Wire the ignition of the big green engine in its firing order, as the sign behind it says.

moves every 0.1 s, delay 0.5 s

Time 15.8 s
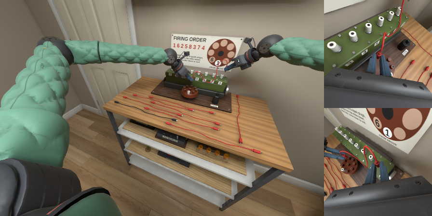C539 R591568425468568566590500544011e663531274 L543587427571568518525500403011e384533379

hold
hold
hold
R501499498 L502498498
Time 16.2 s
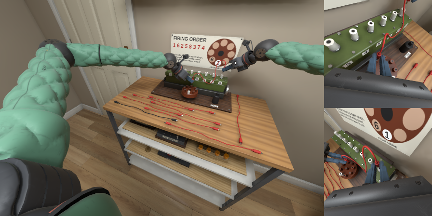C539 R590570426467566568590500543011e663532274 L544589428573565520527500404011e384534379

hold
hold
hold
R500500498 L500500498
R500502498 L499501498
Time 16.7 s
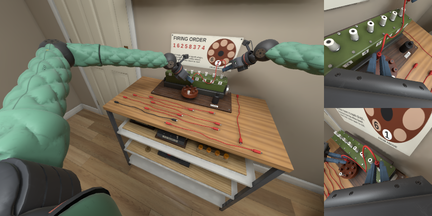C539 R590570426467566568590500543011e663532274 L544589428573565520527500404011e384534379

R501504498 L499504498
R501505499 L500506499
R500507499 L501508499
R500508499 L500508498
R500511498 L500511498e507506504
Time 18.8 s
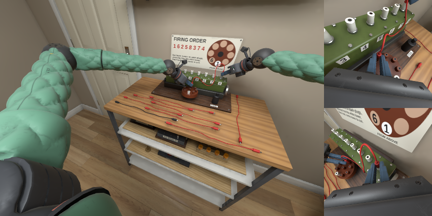C539 R591575427467564569590500543011e664536276 L545595429575563520526500404011e385537381

R500501498500500500500 L501500498
R501500498 L500500498
R503494494499499499500 L495494497
R505487488498499499500 L489487496500501502500
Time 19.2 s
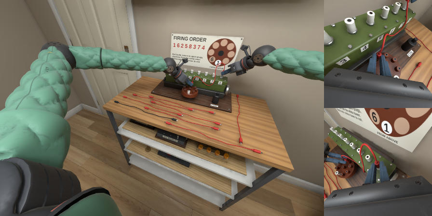C539 R590575426467566568590500543011e664535274 L544595428574565520526500404011e384536380

R507478478495497497500 L479478493499503506500
R509474471491494495500e501487493 L472474490497506510500e491490494
R508473468488492493500 L469474490496508514500
R505478469486492492500 L471478491496508517500
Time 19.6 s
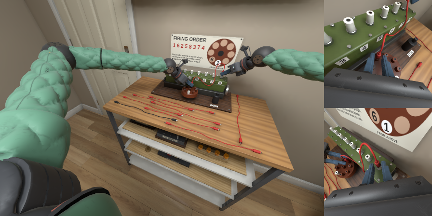C539 R590576426467566568590500543021e664535274 L544595428574564520526500404021e383536379

R502484471485492491500 L472484493497508518500
R500489472485492490500 L472489494498508518500
R496495474486492490500e489484512 L472493494498508518500e511485502
R494500475486492490503e487484515 L473496494498508519503
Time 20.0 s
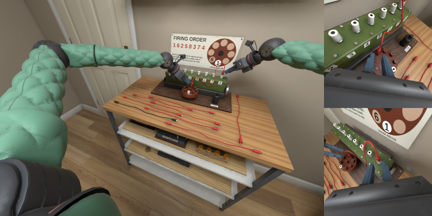C539 R594567417467573560587500548021e665528269 L535587425568572515521500402021e377531376

R491506476486492489500 L473500494499508519500
R490512478486493488503 L474504495499508519506
R488516480487493488500 L474508496500508519500
R488519482487493488504 L474510497500508519503
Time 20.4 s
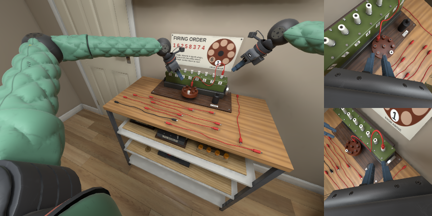C539 R594562406472587540582500558021e663521269 L523581423550586505510500400021e377526374

R487522483487492488500e479494527 L475511497501507519500
R486524484488492487503 L475512497502507519504e517491505
R485525485489493487500 L475513497502508518500e516492505
R484526485488493487500 L473513498502508518500e515493505
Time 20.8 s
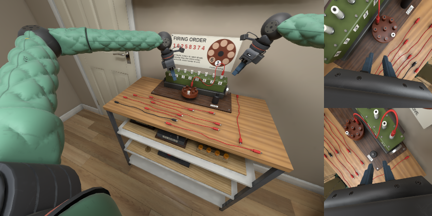C539 R590566397483596520575500566027e658515275 L512582422527596499498500400027e380521375

R485526486489493486500 L474514498503508518500
R485527486489492486500 L474514498504508518500
R486527486490492486500 L474513498504508518500
R486525487490493485500 L475512499505507517500
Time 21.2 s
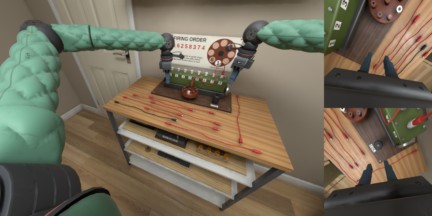C539 R584575391499600501567500574034e651511283 L501587421501600500488500401034e383516375

R486524487490493485500e466501532 L476512499505507517500e516495505
R487522488491492485500 L478511499505507517500
R488520489492493486500 L480510499505507516500
R490517491493494487500 L484508498505507514500
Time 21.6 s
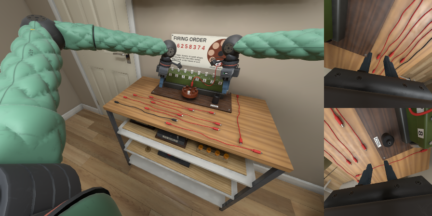C539 R578586385519597486559500581034e642510294 L490594421477597505476500403034e386514375

R492514492494495489500 L487507499505505512500
R494511493495495490500 L491506499504504510500
R495511495496496492500 L493507499503504508500
R495511496497496493500 L495507498503504507500
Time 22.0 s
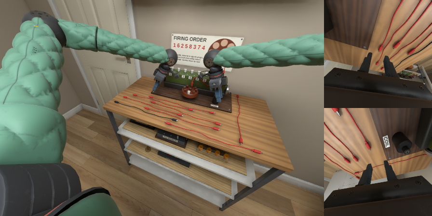C539 R573596381540589477550500587034e630509304 L481599421456588515467500406034e390512376

R497507498498498496500 L497505498
R498503498 L500502498
R500500499
Re495504505
